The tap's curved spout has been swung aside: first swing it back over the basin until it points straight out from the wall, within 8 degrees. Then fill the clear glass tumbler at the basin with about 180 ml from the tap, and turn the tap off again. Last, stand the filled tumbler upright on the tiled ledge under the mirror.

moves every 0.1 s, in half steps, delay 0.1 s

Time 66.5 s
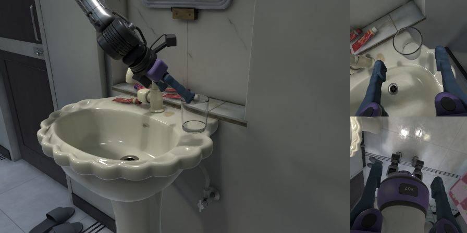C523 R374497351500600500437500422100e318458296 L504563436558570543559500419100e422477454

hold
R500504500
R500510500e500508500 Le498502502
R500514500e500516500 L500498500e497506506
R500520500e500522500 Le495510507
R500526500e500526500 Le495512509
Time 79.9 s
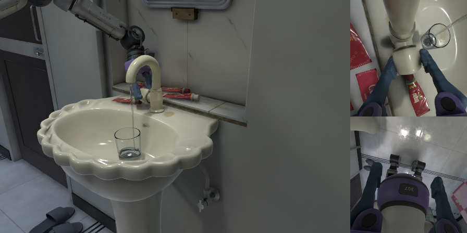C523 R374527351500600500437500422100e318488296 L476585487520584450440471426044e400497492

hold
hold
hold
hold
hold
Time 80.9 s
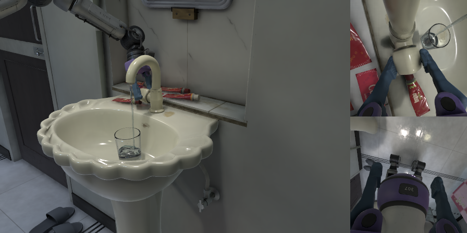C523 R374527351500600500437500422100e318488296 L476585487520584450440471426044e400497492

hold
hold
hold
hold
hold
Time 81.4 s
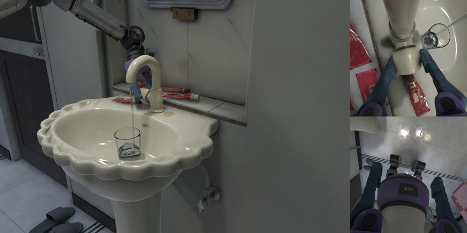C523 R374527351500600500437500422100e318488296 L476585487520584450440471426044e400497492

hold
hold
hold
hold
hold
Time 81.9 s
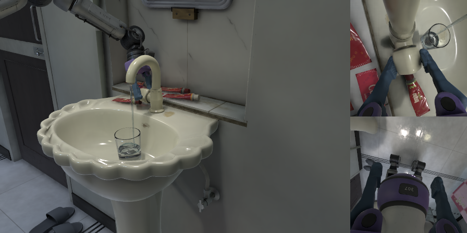C523 R374527351500600500437500422100e318488296 L476585487520584450440471426044e400497492

hold
hold
hold
hold
hold
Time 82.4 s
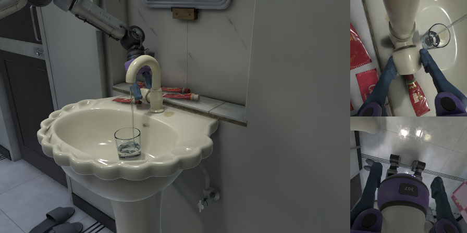C523 R374527351500600500437500422100e318488296 L476585487520584450440471426044e400497492

hold
hold
hold
hold
hold
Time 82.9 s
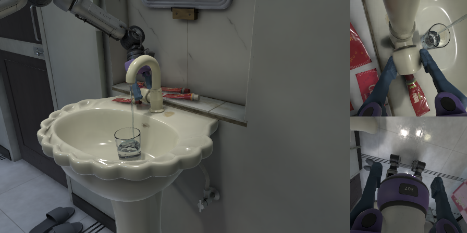C523 R374527351500600500437500422100e318488296 L476585487520584450440471426044e400497492

hold
hold
hold
hold
hold
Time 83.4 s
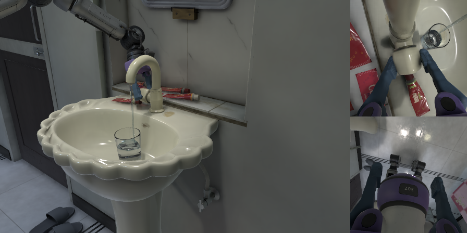C523 R374527351500600500437500422100e318488296 L476585487520584450440471426044e400497492

hold
hold
hold
hold
L501498504502500498500
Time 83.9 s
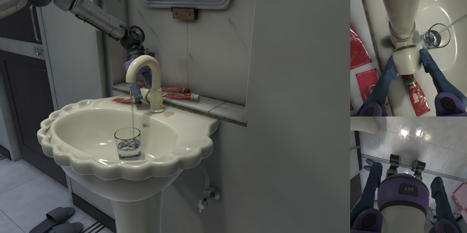C523 R374527351500600500437500422100e318488296 L476585487520584450440471426044e400497492

L503498505514500490500
L503498505523500481500
L505498505528500478500
L503498505528498478500
L503498505528498478500
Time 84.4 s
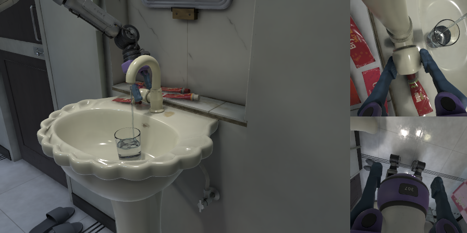C523 R374527351500600500437500422100e318488296 L477585487532588465437492423044e397487490

L503498505528498478500
L503498505528500478500
L503496505526500478500
L503496505526500478500
L503496505526500478500
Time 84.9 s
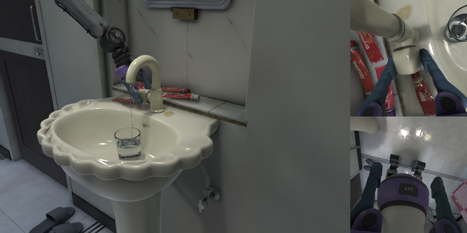C523 R374527351500600500437500422100e318488296 L477585488551585488439526425044e393480487

L503496505528498478500
L504496503525498479500
L502496502514500488500
hold
hold
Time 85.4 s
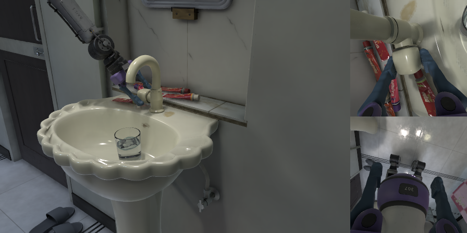C523 R374527352500600500437500422100e318488296 L478585489562578502444546431045e393479486

L502496502507500495520
hold
hold
hold
L494498497
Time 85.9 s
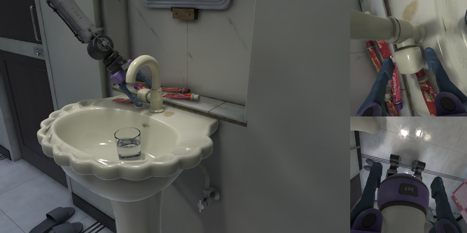C523 R374527351500600500437500422100e318488296 L478584489564577504445549432065e393479486

L476476496
L456454496498498498536
L443460488493488495500
L441482477489476494500
L440506469483466491500
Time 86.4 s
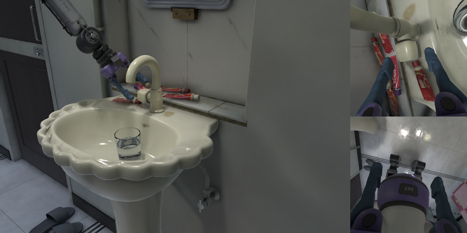C523 R374527351500600500437500422100e318488296 L468576487566575506451548427075e383470485

L439520465477458489500e483502518
L437524462476456486500e490514525
L437524460478456487500e497524532
L441524459477456489500e505534533
L452524458477456491500e518542531
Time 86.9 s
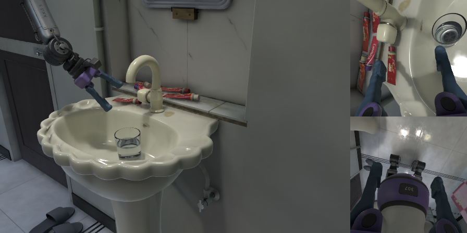C523 R374527351500600500437500422100e318488296 L450582476569570518491534406100e381475493

L473524451477458493500e535554525
L496526445477458495500e547568521
L521528438476460498500
L540526435477462503500
L543524440479468503500
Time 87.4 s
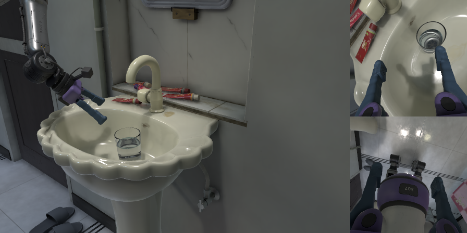C523 R374527351500600500437500422100e318488296 L448589461563572529531512406100e394497499

L540520445482474501500
L535516455484476502500
L520510475492486501500
L505504493498496500500
L500498498
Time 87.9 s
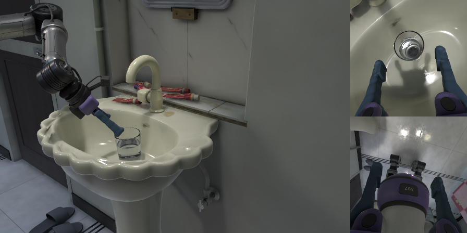C523 R374527351500600500437500422100e318488296 L457593450554578532550501414100e399524503

hold
hold
hold
L500498498
hold
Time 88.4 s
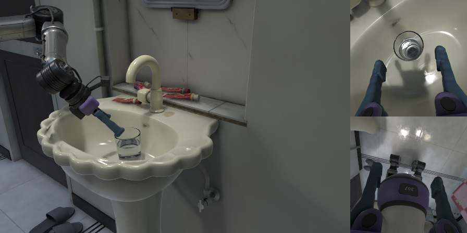C523 R374527351500600500437500422100e318488296 L457593450554578532550501414100e399524503

hold
L502504500
L517522511503500496500
L533542521505500493500
L537552522506500489500
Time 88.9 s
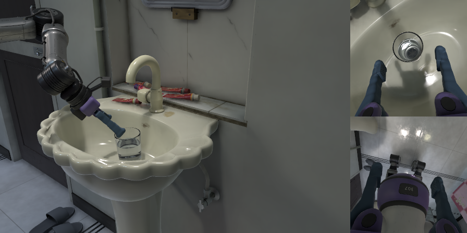C523 R374527351500600500437500422100e318488296 L459596451556576533550501414100e398531503

L534550519506500487500
L526548514508500487500
L519548509508502487500
L511534506505502491500
L505516505
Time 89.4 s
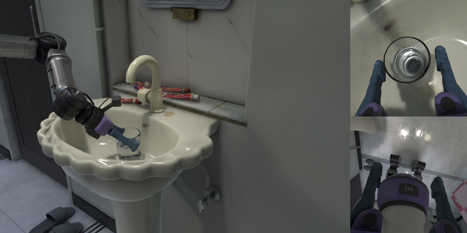C523 R374527351500600500437500422100e318488296 L467610456564567538550501413100e396548502

L502506502
hold
hold
L500500500500500500460
L500500500500500500460
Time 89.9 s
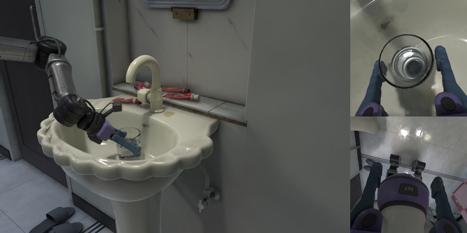C523 R374527351500600500437500422100e318488296 L467611456565566538550501413100e396549502

L500500500500500500460
L500500500500500500460
L500500498500500500460
L500500498500500500490
L500498498498500500490
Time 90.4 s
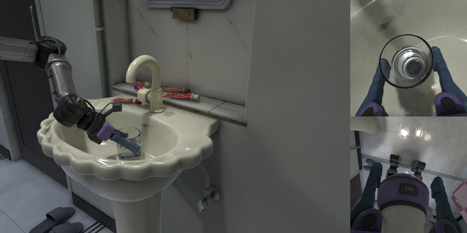C523 R374527351500600500437500422100e318488296 L467611456564566538550501413084e396549502

L499486496498500502490
L497470492497500504500
L498462490
L498462490498500502500
L499476494
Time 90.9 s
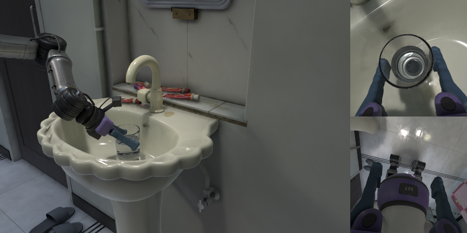C523 R374527351500600500437500422100e318488296 L467606454563569536550500413084e397544502

hold
hold
hold
L515470482500492500500
L530444464500484500500
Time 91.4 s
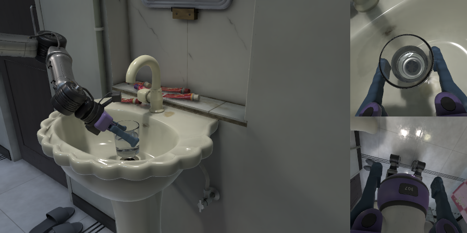C523 R374527351500600500437500422100e318488296 L467603453562569537551500414084e397548501

L535436457500482500500
L535438457500484500500
L538436461500486498500
L543436468500488498500
L552434479
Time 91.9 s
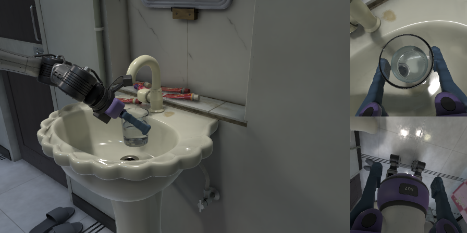C523 R374527351500600500437500422100e318488296 L478586442555569546564501423084e407562482

L558434488498496498500
L564440501
L567448512
L569460526
L569474541
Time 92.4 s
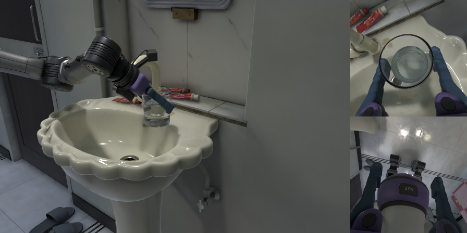C523 R374527351500600500437500422100e318488296 L495571442554570547566500425084e414558471

L569486555e510474499
L570494563
L569496567
L569498565
L569498565
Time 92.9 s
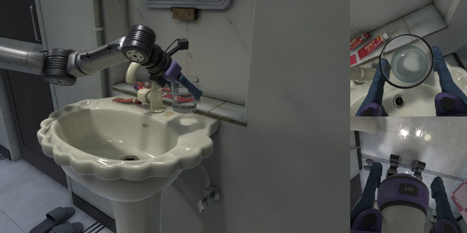C523 R374527351500600500437500422100e318488296 L515568458554570547566500425084e418552468

L567498565
L566500562
L559504555
L543514539
L525522524
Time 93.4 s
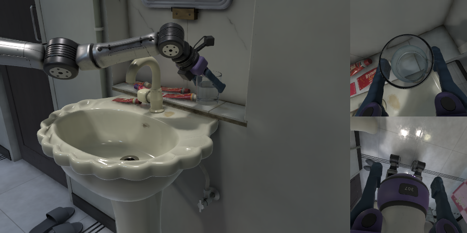C523 R374527351500600500437500422100e318488296 L532570475554570547566500425084e424541456

L512522512
L504518503
L500510498
hold
hold
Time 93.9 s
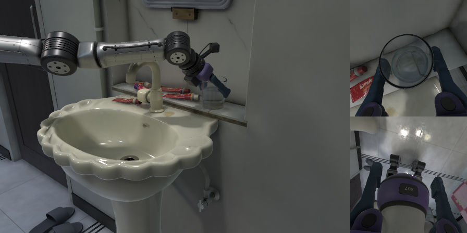C523 R374527351500600500437500422100e318488296 L534575477555569547566499425084e424540453

L500504502502500502516
hold
L500502500500500500500
L500500500
L498496500
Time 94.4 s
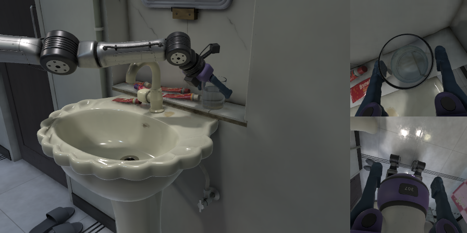C523 R374527351500600500437500422100e318488296 L534575477554569547566500425100e424539452

L488472488
L475446478
L466436473
L458440468
L445450460e485512544
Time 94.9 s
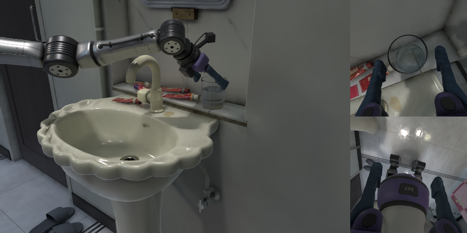C523 R374527351500600500437500422100e318488296 L528563472555569547566500424100e422544462

L434460454
L427466449
L429470449
L454482469
L485494492
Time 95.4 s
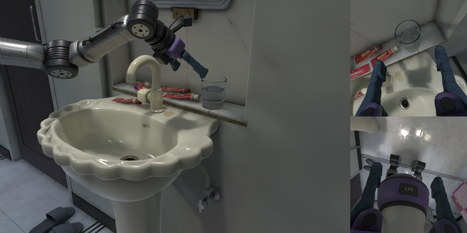C523 R374527351500600500437500422100e319488296 L511553459555569547565500424100e418548471

hold
hold
hold
hold
hold
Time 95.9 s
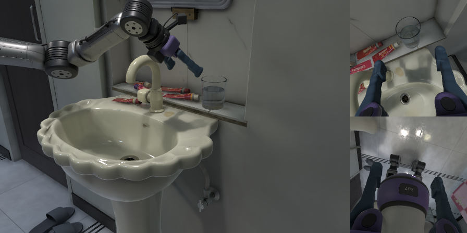C523 R374527351500600500437500422100e319488296 L510553459554569547566500425100e418548471

hold
hold
hold
hold
hold
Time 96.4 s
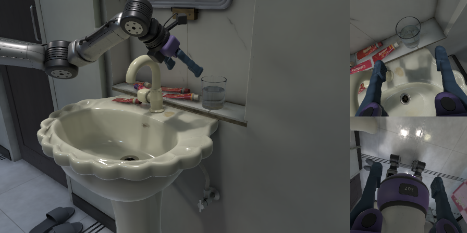C523 R374527351500600500437500422100e319488296 L510553459554569547566500425100e418548471

hold
hold
hold
hold
hold
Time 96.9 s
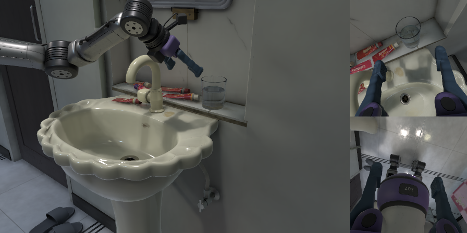C523 R374527351500600500437500422100e319488296 L510553459554569547566500425100e418548471

done
